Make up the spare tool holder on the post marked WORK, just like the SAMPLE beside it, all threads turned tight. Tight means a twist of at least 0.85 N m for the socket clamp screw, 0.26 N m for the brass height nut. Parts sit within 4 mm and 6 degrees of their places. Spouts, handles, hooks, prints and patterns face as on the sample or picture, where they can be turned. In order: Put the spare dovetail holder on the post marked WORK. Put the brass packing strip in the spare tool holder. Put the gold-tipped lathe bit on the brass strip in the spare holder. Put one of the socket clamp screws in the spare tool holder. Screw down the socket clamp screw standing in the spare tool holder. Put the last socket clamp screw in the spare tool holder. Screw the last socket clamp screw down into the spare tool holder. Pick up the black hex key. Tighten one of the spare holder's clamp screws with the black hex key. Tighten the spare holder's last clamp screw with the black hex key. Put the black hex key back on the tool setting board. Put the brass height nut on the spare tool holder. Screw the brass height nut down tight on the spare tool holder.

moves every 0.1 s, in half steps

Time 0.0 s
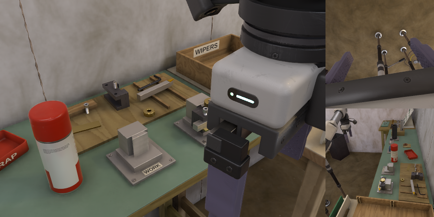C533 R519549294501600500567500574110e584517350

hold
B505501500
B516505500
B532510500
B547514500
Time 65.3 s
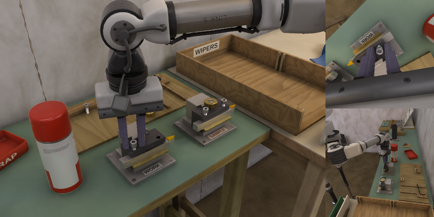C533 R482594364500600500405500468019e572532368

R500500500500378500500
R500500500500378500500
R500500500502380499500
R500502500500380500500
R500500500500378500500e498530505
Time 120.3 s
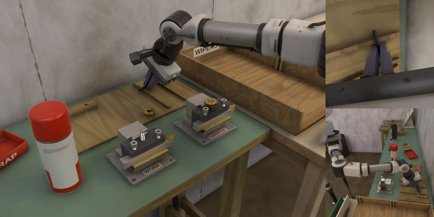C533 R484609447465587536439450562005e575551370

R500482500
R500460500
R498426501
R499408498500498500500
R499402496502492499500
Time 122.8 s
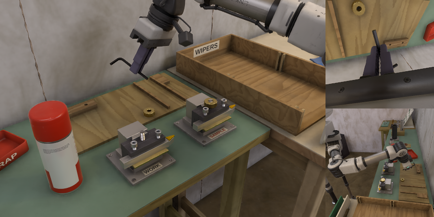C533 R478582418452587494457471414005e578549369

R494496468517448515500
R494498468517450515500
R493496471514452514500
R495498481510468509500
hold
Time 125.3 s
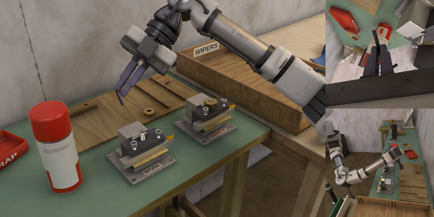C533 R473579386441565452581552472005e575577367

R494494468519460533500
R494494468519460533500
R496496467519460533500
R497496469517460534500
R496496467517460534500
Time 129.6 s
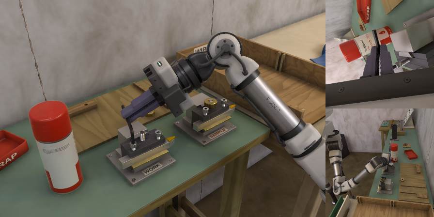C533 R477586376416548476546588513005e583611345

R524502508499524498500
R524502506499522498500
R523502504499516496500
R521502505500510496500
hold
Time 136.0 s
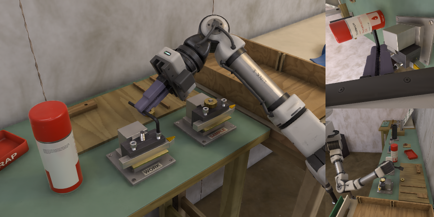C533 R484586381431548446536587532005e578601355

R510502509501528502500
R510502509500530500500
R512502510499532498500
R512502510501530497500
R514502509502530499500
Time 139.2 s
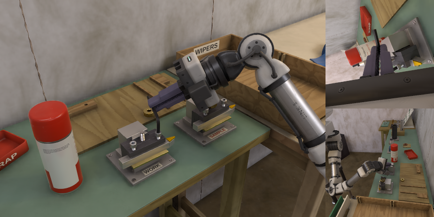C533 R489586384412546490545588511005e589614338

R500480500
R499464503495502498500
R498458507490508497500
R498470516477518496500
R497490527465528492500
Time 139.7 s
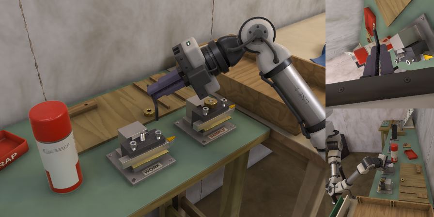C533 R489578386413548491548588502005e591608343

R495504532458534491500
R496506534457534489500
R498508533455534489500
R498506533456534491500
R498506533458536491500
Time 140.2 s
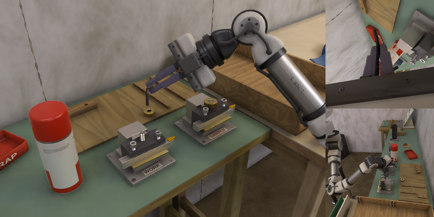C533 R488580394415553497549575456005e591603347

R495506532457536489500
R495506532457534489500
R497508531455534489500
R500508532458536491500
R497506531458536491500
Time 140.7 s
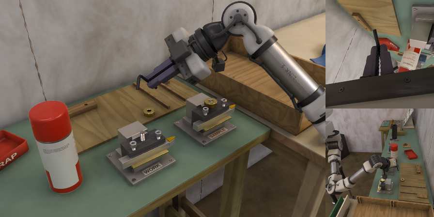C533 R487582402420561500536547419005e590596352

R497506531459538492500
R498506533459540494500
R498506533462542495500
R496506534464542497500
R496506534464542497500
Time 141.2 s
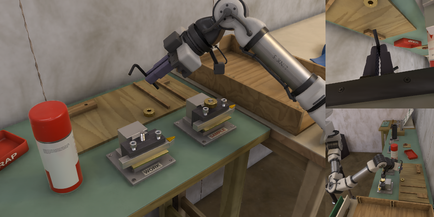C533 R486583410425566505506514401005e589591356

R498506533464544497500
R497504531464544497500
R497506531464544497500
R497506531463544497500
R498506533463544497500
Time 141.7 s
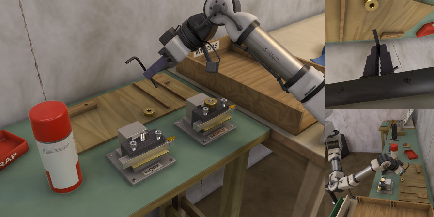C533 R486585418430571511468483407005e586586359

R497506531464542497500
R497508531464542497500
R498506533464544497500
R498506533465546498500
R498504533468548501500
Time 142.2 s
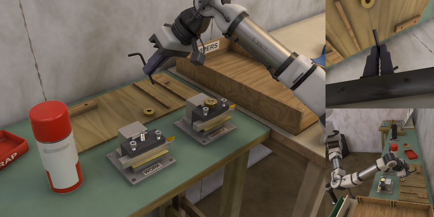C533 R485586427437576513437459434005e582581363

R497504531471548503500
R498504533474550504500
R498506533474550504500
R498506533474550504500
R498506533474550504500
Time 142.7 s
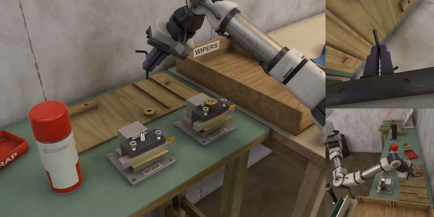C533 R484588435442579520419446477005e578578366

R497504531474550504500
R497506531474550504500
R498504533472548504500
R498506533472548504500
R499514530474550504500
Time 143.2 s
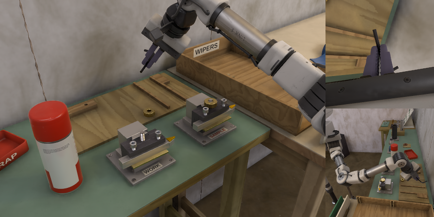C533 R484589443449582524422444526005e572574369

R497526525475548503500
R498550518480542503500
R500572511484532504500
R501580504490524502500
R503568501494516502500
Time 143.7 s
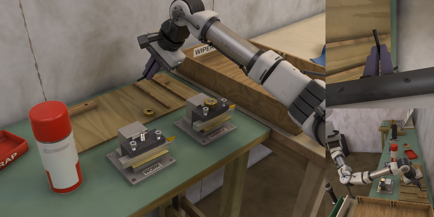C533 R483602447455585526437449558005e569579368

R502546499
R500528500498502501500
hold
hold
R500504500500500500510
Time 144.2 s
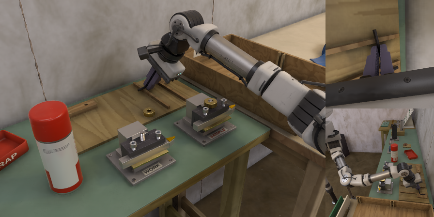C533 R484609447455585527440449561005e569582367

R500504500500500500508
hold
hold
hold
hold
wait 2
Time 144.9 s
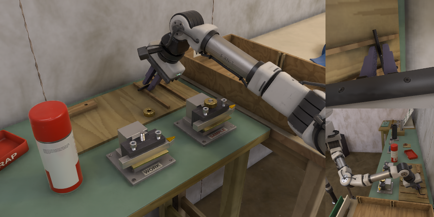C533 R483609447455585527440449561013e569582367

R509488495
R515468490
R517440489
R513424489501496497535
R506432483502482493500e499466509
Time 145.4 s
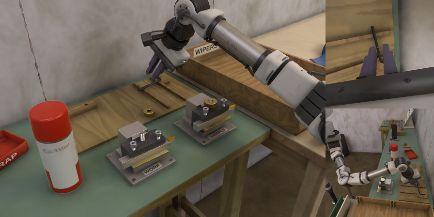C533 R487597445456586527438449560013e572578368

R501452474504466488500
R496476463507444480500
R497486452510430475500
R496492446511422472500
R496494444511420472500
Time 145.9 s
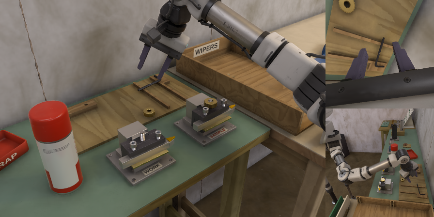C533 R486592434463592511409461515048e570570370

R496492446511418472500
R499492447510418470500
R500492449510420470500
R498492449513420472500e488458507
R498492451511420472500e495442504
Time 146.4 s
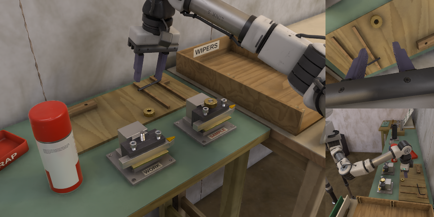C533 R485590421483599501416486447048e567561372

R502498454511422472500
R503528463506430476500
R501562474504442481500e494494502
R501572487499460487500e496504501
R500556496500478494500e497512499
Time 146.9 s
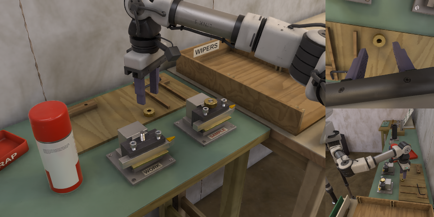C533 R486600414500600500451500413048e566555373

R500530500
R500510500500498500500
hold
R500500500
hold
R501508502e496514501
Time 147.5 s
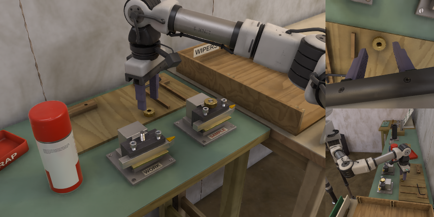C533 R486602414500600500453500412048e565557372

R501522502e500518500
R499534503
R499532503
R500528500
hold
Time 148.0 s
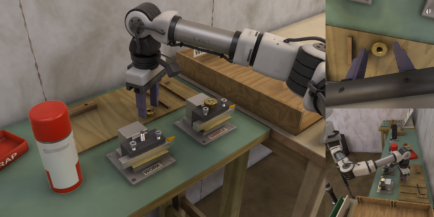C533 R486609414500600500453500412048e565561372

hold
hold
R500500500500500500460
R500500500500500500460
R500500500500500500460
R500500500500500500460
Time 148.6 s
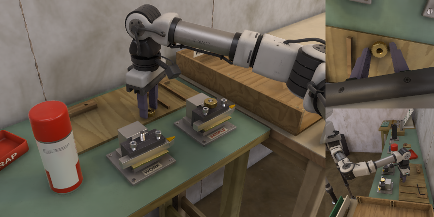C533 R486610414500600500453500412029e565561372

R500500500500500500471
hold
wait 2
R500482500
R500460500
R500428500
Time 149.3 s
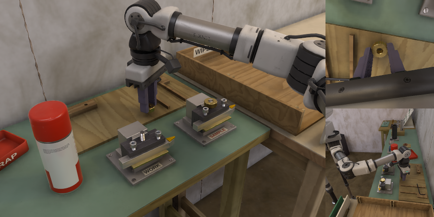C533 R486605414500600500453500412028e565559372

R500410500
R501402497500494500500e497426499
R499410492500486500500e499416496
R499434481500468500500e507424491
R499464470500452500500
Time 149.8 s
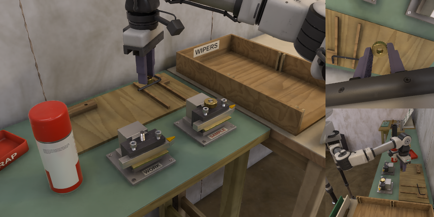C533 R486584412500600501466501406028e565543372

R500488461500434500500
R498496456500424500500
R498500451499418498500e516496496
R498500451499416498500e517482494
R499500453499416498500e517484494
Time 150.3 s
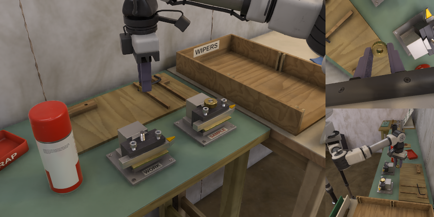C533 R486583401500600501532501405028e569540370

R498500451498416501500
R498500451498418501500
R498500451500418500500
R500500451500418500500
R498500451500416500500e509492496
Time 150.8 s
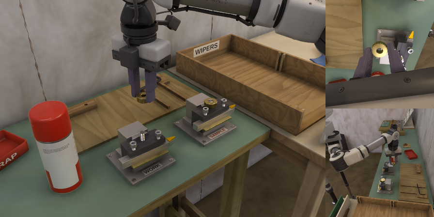C533 R486584388499600500586501450028e573541370

R499500453499416498500e509480495
R498500451499416498500e507484495
R498500451500418500500e502502499
R498500451500418500500
R498498451500416500500
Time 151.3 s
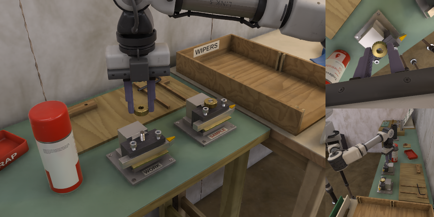C533 R485584376500600500598500520028e574540369

R499502453500420500500e502500499
R500512466500438500500e507484495
R501524480499460498500e503488497
R499520492499482498500
R497510499500494500500
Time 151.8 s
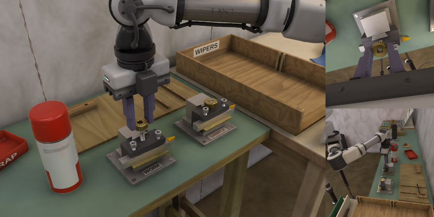C533 R485587370500600500583500556028e575539369

R500500500
hold
hold
R503506501
R505510502
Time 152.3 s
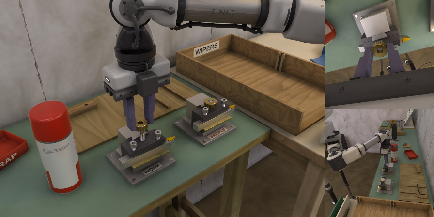C533 R485588370500600500583500556028e575539369

R504514500
R503514501
R500512500
R501510502
R500506500
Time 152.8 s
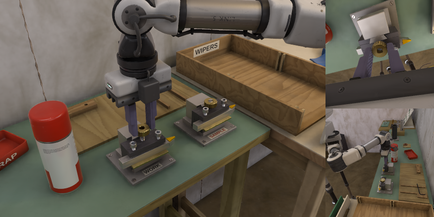C533 R486591370500600500583500556028e576541369

hold
hold
hold
R500500500500500500510
R500500500500500500509
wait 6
R499504503500498500500
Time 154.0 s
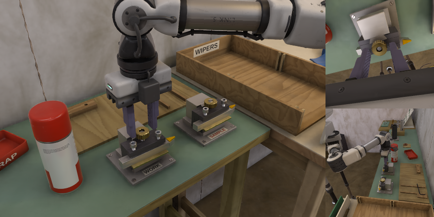C533 R486591370500600500583500556037e576541369

R497508503500498500463
hold
hold
hold
hold
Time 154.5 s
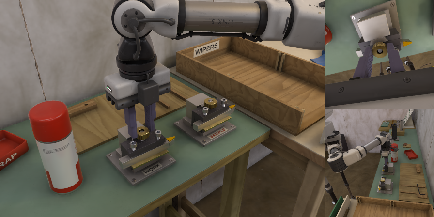C533 R485592371500600500582500557028e575542369

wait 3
R501500502500514500500
R501500502500534500500
R501500502500568500500
R500500500500594500500
R500500500500610500500
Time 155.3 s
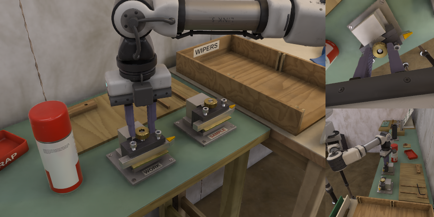C533 R485592371500600500598500519028e576539369

R500500500499612503500
R498500501499614503500
R498500501501614502500
R498500501501614502500
R498500501501612502500
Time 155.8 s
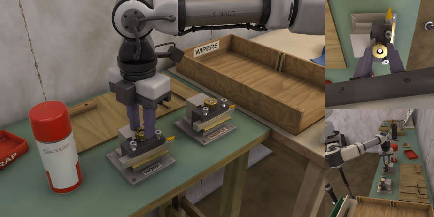C533 R486592371500600500571500430028e576533367

R496500501501612502500
R496500501501614502500
R496500501501614502500
R499500503501614502500e497474493
R499500503500612500500e498498501
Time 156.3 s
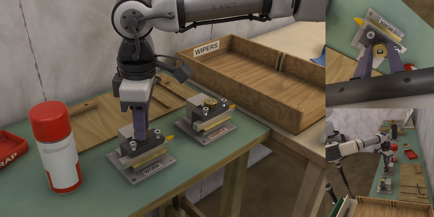C533 R486592370500600500482500402028e575526365

R497500503500612500500
R497500503501614502500e499496498
R497500503503614501500e503506501
R498500505503614501500
R500500504501614502500e501506502
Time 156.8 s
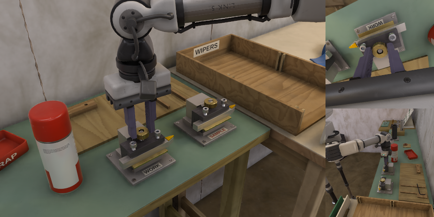C533 R485592370501600499409500460028e575526365

R500500504501614502500e505510502
R500500504501614502500
R500500504500612500500e500500500
R500500504500614500500e501504502
R499500503500614500500
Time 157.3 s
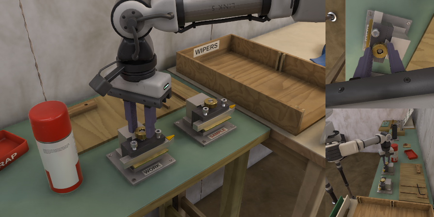C533 R485592370500600499415501553028e575526365

R499500503502606499510
R501500502502570499509
hold
hold
hold
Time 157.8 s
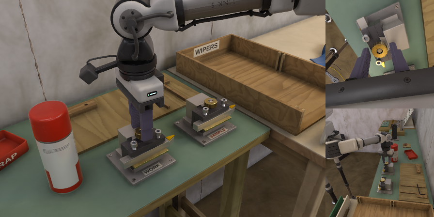C533 R485592371500600500452500588037e575523364

hold
hold
hold
R500498500500458500500e502520506
R498496501500414500500
R498496501500388500500
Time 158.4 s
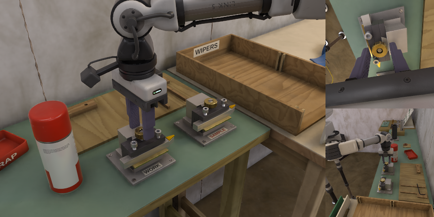C533 R485592371500600500430500571037e575526365

R500498500500386500500
R502500499500386500500
R500502500500386500500
R500500500502386499500
R500500500502386499500e499532509
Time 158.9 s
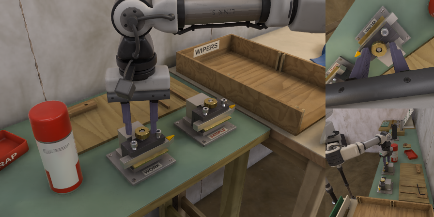C533 R485592371500600500402500481037e576533367

R500500500500386500500
R500500500500386500500
R500500500500386500500
R500500500502386499500
R500500500502386499500
